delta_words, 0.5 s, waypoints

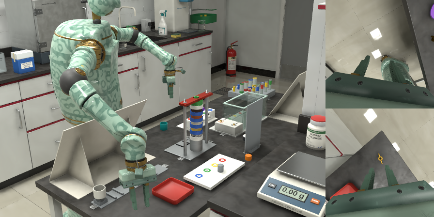R -91 716 1045, 7 98 -18, -92 -1 -39, 31. L 26 721 2169, 1 100 0, 14 0 -99, 55. Base. Camera 794, -1 35 94, 100 3 0

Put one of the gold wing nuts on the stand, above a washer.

R left 4 down 5 near 12 tipaway 0 L right 0 B500500500
